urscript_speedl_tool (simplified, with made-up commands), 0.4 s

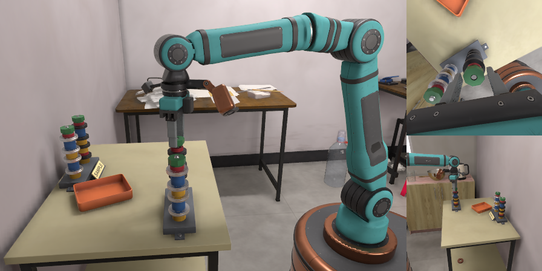R -73 297 766, 0 100 0, 23 0 97, 51. Camera 489, 0 35 94, 100 1 0

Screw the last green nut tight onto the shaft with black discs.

speedl(in_tool([0.000, 0.000, 0.001, 0.00, 0.00, -0.01]), a=5)
rq_move(190)
